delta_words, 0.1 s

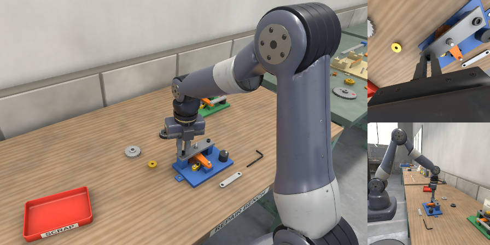R 28 559 608, 0 100 0, 96 0 27, 12. Base. Camera 641, 3 59 80, 100 -5 0

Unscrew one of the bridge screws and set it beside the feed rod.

R right 0 ccw 6 close 12 B500500500
